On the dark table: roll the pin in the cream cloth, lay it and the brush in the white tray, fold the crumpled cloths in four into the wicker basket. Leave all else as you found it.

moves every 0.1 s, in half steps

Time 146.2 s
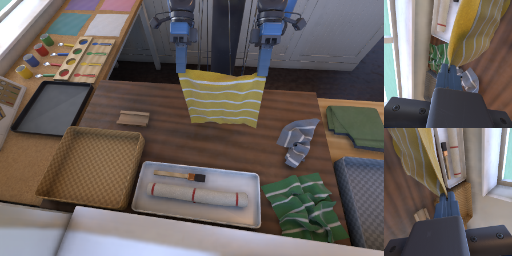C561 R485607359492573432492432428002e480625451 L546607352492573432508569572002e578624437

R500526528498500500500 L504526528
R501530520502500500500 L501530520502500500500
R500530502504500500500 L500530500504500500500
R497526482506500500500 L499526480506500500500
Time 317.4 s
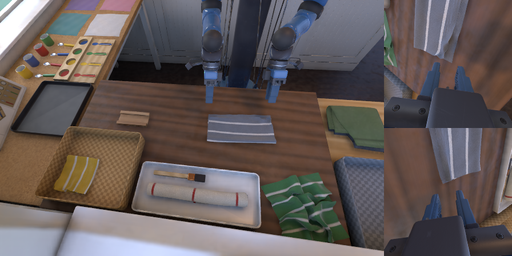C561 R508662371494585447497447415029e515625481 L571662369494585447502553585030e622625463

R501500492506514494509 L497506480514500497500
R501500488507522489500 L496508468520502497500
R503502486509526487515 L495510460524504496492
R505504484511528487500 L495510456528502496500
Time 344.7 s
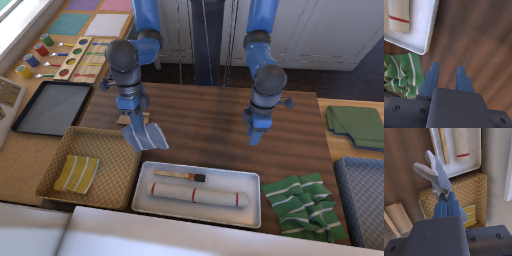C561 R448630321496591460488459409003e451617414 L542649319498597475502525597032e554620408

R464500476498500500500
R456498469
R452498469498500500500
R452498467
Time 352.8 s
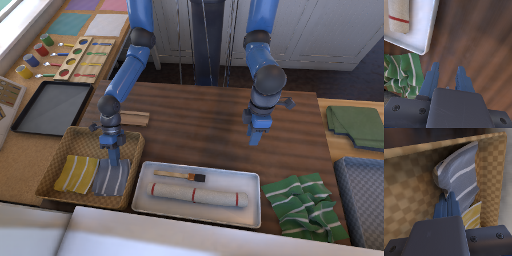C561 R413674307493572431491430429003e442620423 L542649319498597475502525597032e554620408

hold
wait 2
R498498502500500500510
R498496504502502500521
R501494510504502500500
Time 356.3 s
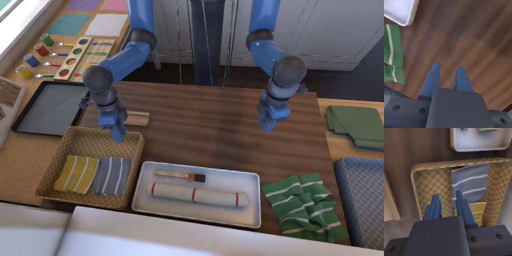C561 R427650325498595469505469405028e444619418 L554648330498599486483513598029e558621411

R560488530518484503500
R558488528516484503500
R546490523514488501500
R533494516510492501500
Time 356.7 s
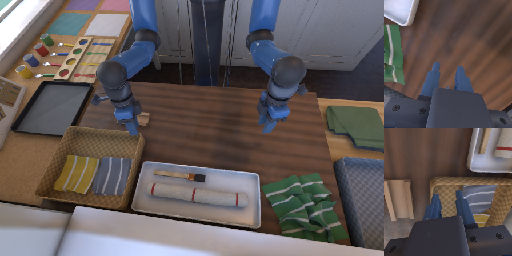C561 R439647331498598480516481403028e448618417 L554648330498599486483513598029e558621411

R517496509
R506498504
R500500500
hold
hold
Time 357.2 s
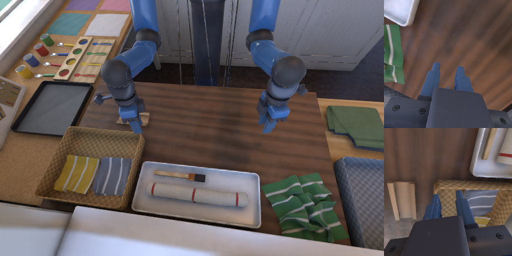C561 R441647332498598482517483403028e449618417 L554648330498599486483513598029e558621411

hold
hold
L500500498
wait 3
B501504502
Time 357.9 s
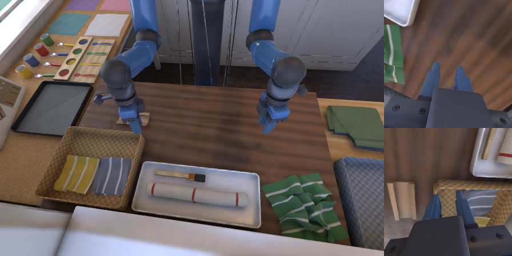C561 R442647332498598482517483403028e449618416 L554648329498599486483513598029e558621411

B503515508
R502498500502500500500 B506530517
R510498497 B508544524
B510552529
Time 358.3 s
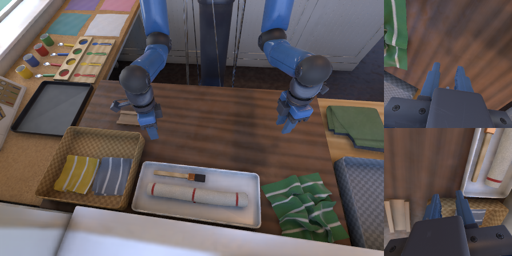C561 R462647324500599483523483404028e462618410 L575648328500599486478514597029e571621410

L514504498 B510555530
B509550528
B508541523
B505527516
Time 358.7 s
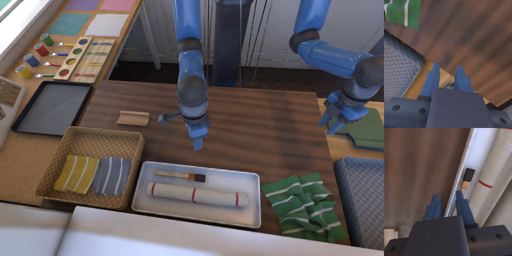C561 R497647314500599483531484406028e489618399 L609648327499599486470513594029e597621409

B502512507
hold
hold
B501501501
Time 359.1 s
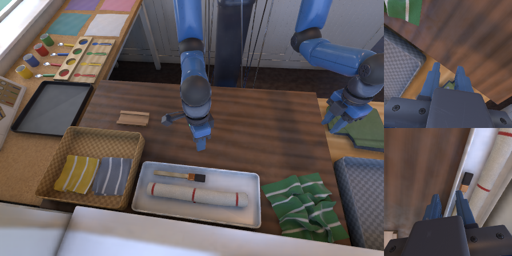C561 R496647314501599483531484406028e492618398 L609648328500599486469513594029e601621409

B501504502
B501505503
B501506503
B502507503
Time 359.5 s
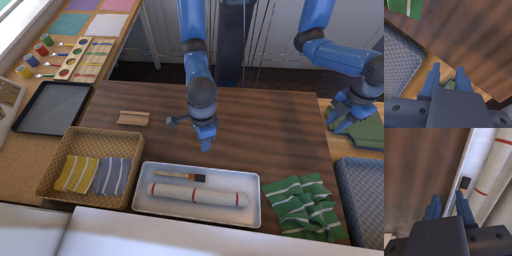C561 R501647313501599483532484407028e494618398 L613648328500599486468513594029e603621409

B501507503
B501506504
B501507504
B502508504
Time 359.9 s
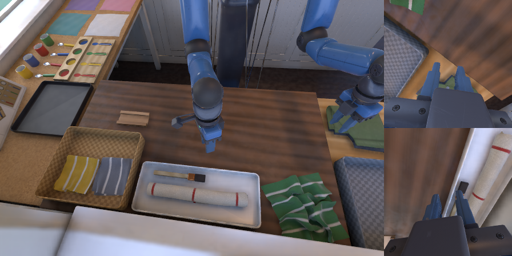C561 R505647312501599483533484407028e498618397 L617648328501599486467513594029e606621409

B502509505
B502509506
B502510505
B502510505
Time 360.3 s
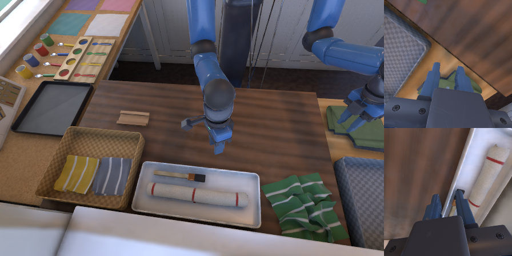C561 R512647311501599483534484408028e503618395 L623648329501599486466513593029e611621409

B502510506
B502510506
B502510506
B502511506
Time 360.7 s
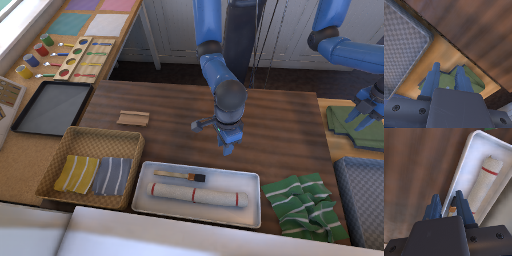C561 R519647310501599483536484408028e509618394 L630648329501599486464513592029e616621410

B503511506
B503510505
B502509505
B501509505
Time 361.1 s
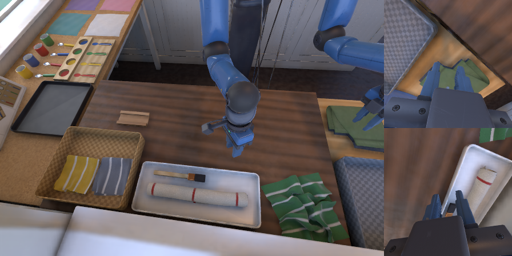C561 R526647308502599483538484409028e514618392 L637648330501599486463513592029e622621410

B502510505
B502509505
B502508505
B501508505
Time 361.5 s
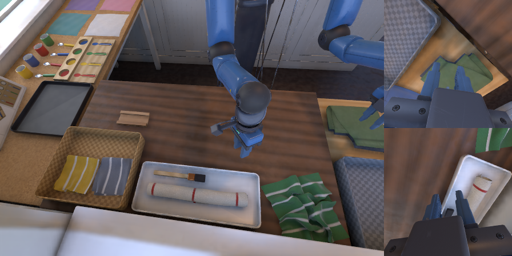C561 R532647307502599483539484409028e519618391 L643648331501599486461513591029e626621411

B502507504
B502506503
B501505503
B500505503
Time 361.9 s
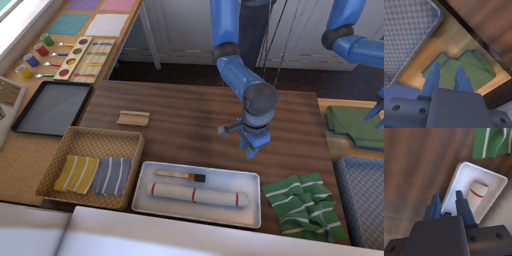C561 R536647307502599483540484410028e523618390 L646648331502599486460513591029e630621411

B501504502
B501503502
L500500500 B500502501
hold
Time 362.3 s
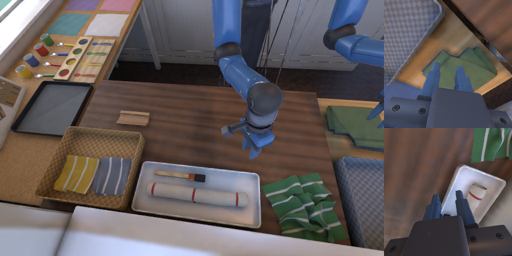C561 R538647306502599483540484410028e524618390 L648648331502599486460513591029e631621411

hold
hold
hold
hold
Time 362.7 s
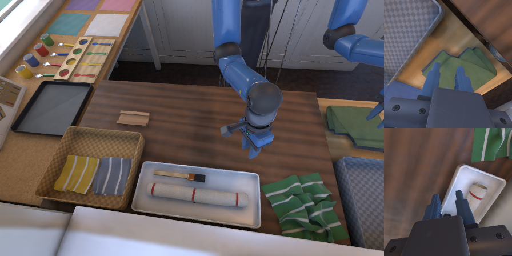C561 R538647307502599483540484410028e524618390 L648648332502599486460513591029e631621411

hold
hold
hold
hold
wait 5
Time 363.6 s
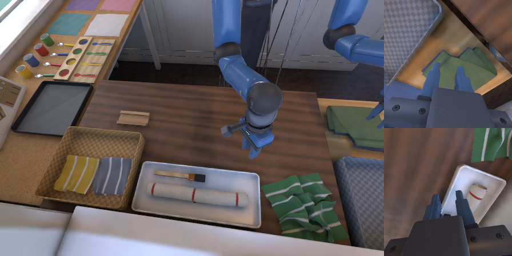C561 R538647306502599483540484410028e524618390 L648648331502599486460513591029e631621411

hold
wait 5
R505502495502502500500 L489500494
R512504490 L474502485502502500500
R517508483504502501500 L462504477504504501500
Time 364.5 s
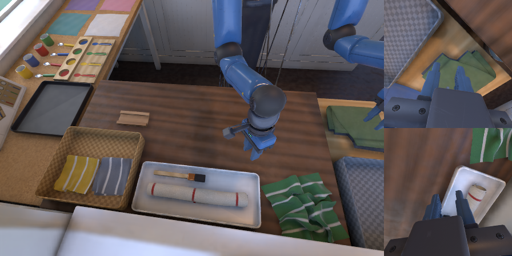C561 R540647305502599484539485409028e525618388 L644648329501599487461512591029e631621410

R522510478508504501500 L450506471504506501500
R525510474508506501500 L445508468504506501500
R525510476506506501500 L445506466504504501500
R525510476506506499500 L447506468504504501500
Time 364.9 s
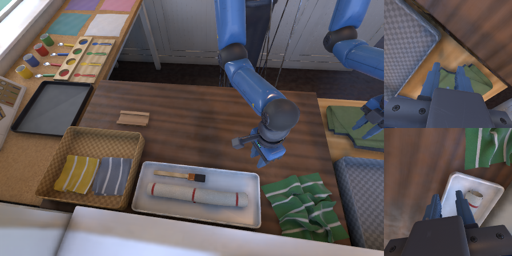C561 R545650299500599490536490407028e528614381 L633650322501600491464509593029e628619404

R525510476506506499500 L447506470504506501500
R525510476506504501500 L447506470504506501500
R525510476506504501500 L447506468504506503500
R522514478506506501500 L450510464504504503500
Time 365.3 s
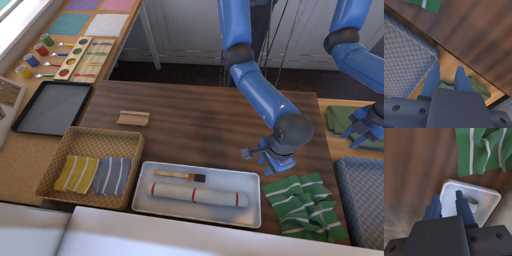C561 R550653294500600495532495405028e531609374 L621652315500600494468506595029e625616396

R520518479506506501500 L454516463504504501500
R516524481504504499500 L460524462504504501500
R512526480 L465530459502506500500
R509528481500504500500 L467532457502506498500
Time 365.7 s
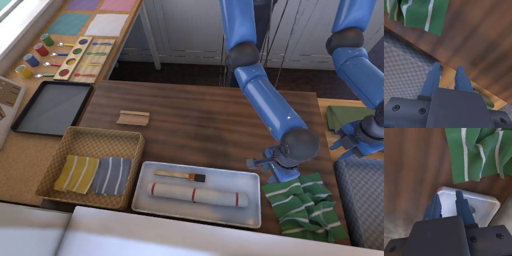C561 R554658290500600498529498404028e533604369 L612658306500600497472503596029e621611388

R511528482502504500500 L467530459502504498500
R511530482502504498500 L467530459502504500500
R511528482 L469530460502504500500
R509522485500502500500 L474524467502504500500
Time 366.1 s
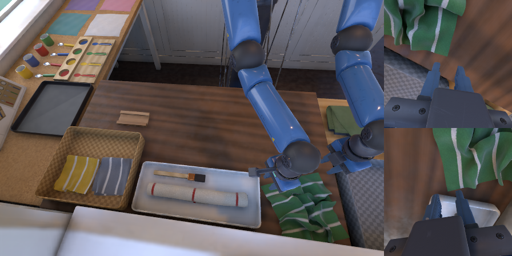C561 R556665286500600499527499404028e535599363 L605665297500600500475500597029e617602378

R506514489502502500500 L482516476
R503506494 L492508488
L498502498500500500500
L500498502
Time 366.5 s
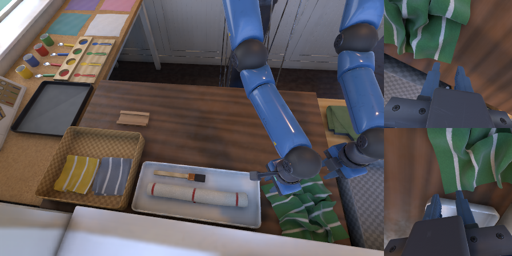C561 R557666284500600500526500403028e536596361 L604666295500600500476500597029e616598373

hold
R500500502 L500500502
R500506500 L500506500500502500500
R500512498500502500500 L500512498500504500500
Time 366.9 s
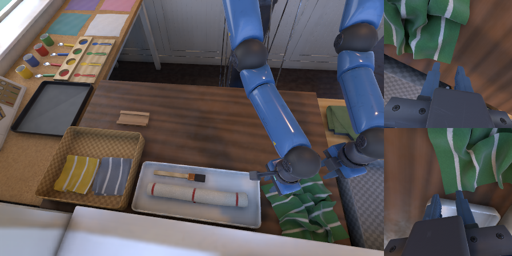C561 R557667284500600500526500403028e536597361 L603667295500600500476500597029e616598373

R502518498 L502518498500504500500
R502524500500504500500 L502524498500504500500
R502526498498504500500 L502526498500506500500
R502526498498504500500 L502526498498506500500
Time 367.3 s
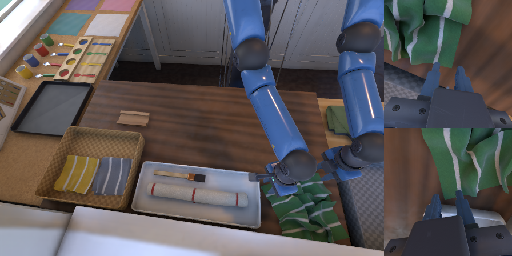C561 R557673284500600500523500403028e536595359 L604672294500600500480500598029e616596372

R500526498 L502526498
R500526500 L500526500
R500522500 L500520500
R500514500 L500514500
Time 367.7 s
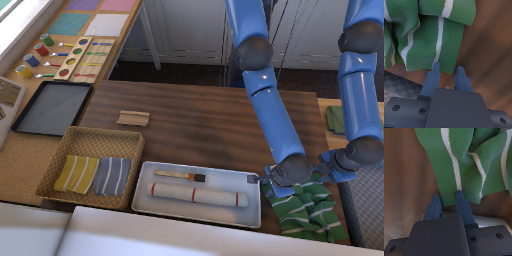C561 R557678284500600500522500403028e537592357 L604678294500600500481500598029e615594370

L500506500
hold
hold
hold
R500502500 L500502500
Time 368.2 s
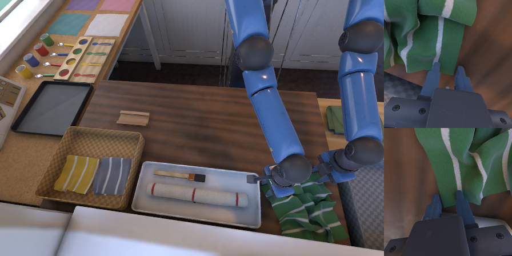C561 R557678284500600500523500403028e537591356 L604678294500600499481501598029e615594370

R500504500 L500504500
R500504500 L500506500
R500504500 L500506502
R500504502 L500506502
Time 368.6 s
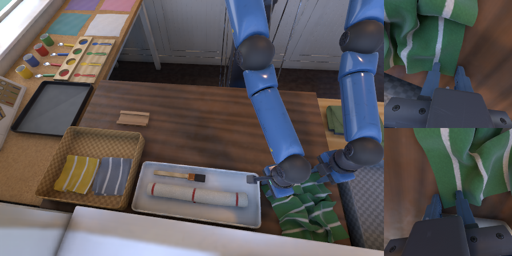C561 R557679284500600499523499403028e538590355 L604679294500600499481501598029e615593369

hold
R500506500
L500508502
hold
